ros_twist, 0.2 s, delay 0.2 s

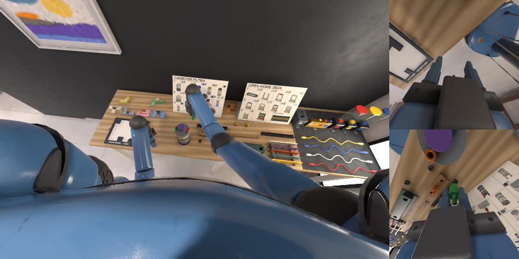R 573 79 219, 0 0 -100, 62 79 0, 24. L 363 306 201, 0 0 -100, -78 -62 0, 56. Base. Camera 94 8 947, 46 6 -89, 13 -99 0

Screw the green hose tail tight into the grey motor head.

right_twist: {linear: {x: -0.143, y: 0.178, z: 0.040}, angular: {x: 0.03, y: 0.01, z: 1.83}}
right_gripper: {position: 0.020}
left_twist: {linear: {x: 0.000, y: 0.000, z: 0.000}, angular: {x: 0.00, y: 0.00, z: 0.00}}
left_gripper: {position: 0.056}
cmd_vel: {linear: {x: 0.000, y: 0.000}, angular: {z: 0.00}}
